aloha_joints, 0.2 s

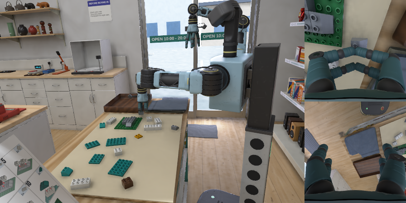R joints 2 140 27 92 -36 107 113, 360 -311 426, 0 0 -100, 0 100 0, 112, tips 19 -66 131, 19 66 131, -19 66 131, -19 -66 131. L joints 91 9 -104 61 -82 78 -9, 555 32 39, 0 0 -100, 49 -87 0, 0, tips 19 6 109, 19 -7 109, -19 -5 108, -19 6 108. Torso joints 650. Base. Camera -171 1039 518, 52 -80 -31, -85 -53 -6
[1.594, 0.148, -1.816, 1.068, -1.435, 1.368, -0.152, 0.00, 0.019, 0.006, 0.109, 0.019, -0.007, 0.109, -0.019, -0.005, 0.108, -0.019, 0.006, 0.108, 0.034, 2.436, 0.469, 1.608, -0.629, 1.869, 1.966, 1.00, 0.019, -0.066, 0.131, 0.019, 0.066, 0.131, -0.019, 0.066, 0.131, -0.019, -0.066, 0.131, 0.650, 0.000, 0.000, 0.000]

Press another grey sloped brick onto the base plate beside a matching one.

[1.637, 0.189, -1.806, 1.100, -1.412, 1.402, 0.051, 0.00, 0.019, 0.001, 0.105, 0.019, 0.001, 0.103, -0.019, 0.001, 0.103, -0.019, -0.001, 0.103, 0.034, 2.437, 0.470, 1.608, -0.629, 1.869, 1.966, 1.00, 0.019, -0.066, 0.131, 0.019, 0.066, 0.131, -0.019, 0.066, 0.131, -0.019, -0.066, 0.131, 0.650, 0.000, 0.000, 0.000]
